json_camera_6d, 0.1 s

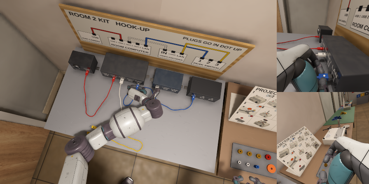R 478 382 811, 5 -50 86, 100 10 0, 14, tips 24 34 133, 26 82 135, 9 54 93. L -13 -32 1182, 4 -39 92, 99 15 2, 4, tips 25 -37 134, 27 -68 137, 9 -57 78. Base. Camera 1160, 0 -28 -96
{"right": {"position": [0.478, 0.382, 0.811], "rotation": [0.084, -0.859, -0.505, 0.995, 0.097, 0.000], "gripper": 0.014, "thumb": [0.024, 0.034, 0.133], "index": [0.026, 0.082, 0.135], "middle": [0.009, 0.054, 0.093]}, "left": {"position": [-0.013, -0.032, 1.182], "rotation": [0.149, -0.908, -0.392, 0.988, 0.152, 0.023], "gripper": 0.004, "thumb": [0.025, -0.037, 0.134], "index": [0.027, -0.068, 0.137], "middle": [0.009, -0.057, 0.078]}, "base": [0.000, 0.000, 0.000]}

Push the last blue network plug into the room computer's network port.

{"right": {"position": [0.478, 0.382, 0.811], "rotation": [0.084, -0.859, -0.505, 0.995, 0.097, 0.000], "gripper": 0.014, "thumb": [0.024, 0.034, 0.133], "index": [0.026, 0.082, 0.135], "middle": [0.009, 0.055, 0.092]}, "left": {"position": [-0.014, -0.034, 1.184], "rotation": [0.150, -0.892, -0.425, 0.987, 0.158, 0.018], "gripper": 0.000, "thumb": [0.026, -0.053, 0.128], "index": [0.030, -0.054, 0.128], "middle": [0.009, -0.056, 0.078]}, "base": [0.000, 0.000, 0.000]}
